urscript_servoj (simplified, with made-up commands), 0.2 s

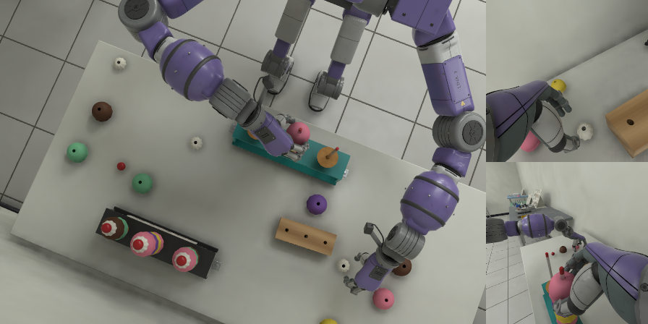R joints 113 41 -75 114 98 -53 37, 431 44 1014, -41 41 -82, 71 70 0, 50, tips 16 13 124, 24 78 125, 6 79 125, -11 43 55. L joints 88 46 -57 62 69 -49 13, 674 324 806, 0 -17 -98, -100 0 0, 46, tips 15 -16 124, 24 -77 125, 6 -77 125, -10 -40 67. Torso joints 374. Base. Camera 695 16 2256, -12 -5 -99, -37 93 0
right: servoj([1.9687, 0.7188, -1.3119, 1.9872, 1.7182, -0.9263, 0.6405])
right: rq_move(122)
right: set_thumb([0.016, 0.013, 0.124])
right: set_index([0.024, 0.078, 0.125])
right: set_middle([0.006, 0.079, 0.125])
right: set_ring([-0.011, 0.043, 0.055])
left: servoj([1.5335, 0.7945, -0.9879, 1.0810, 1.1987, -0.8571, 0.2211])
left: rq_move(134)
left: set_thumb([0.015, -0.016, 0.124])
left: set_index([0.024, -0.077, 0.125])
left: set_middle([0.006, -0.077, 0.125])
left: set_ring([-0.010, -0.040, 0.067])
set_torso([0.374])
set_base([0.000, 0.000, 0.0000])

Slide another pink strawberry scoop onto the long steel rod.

right: servoj([1.9673, 0.7191, -1.3128, 1.9890, 1.7141, -0.9247, 0.6419])
right: rq_move(116)
right: set_thumb([0.015, 0.012, 0.124])
right: set_index([0.024, 0.080, 0.125])
right: set_middle([0.006, 0.080, 0.125])
left: set_index([0.024, -0.076, 0.125])
